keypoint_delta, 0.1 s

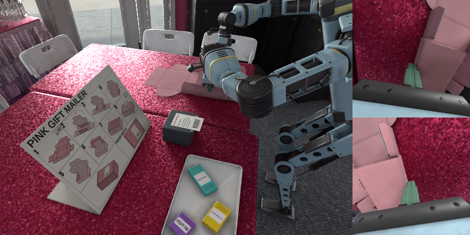R 245 592 1174, -8 97 -24, 29 25 92, 0. L 152 591 880, 8 97 25, 27 -26 93, 0. Base. Camera 669, 0 66 75, 100 1 0

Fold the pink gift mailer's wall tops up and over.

R511468523502505513502503513 L495467477498504492495504483 B500500500
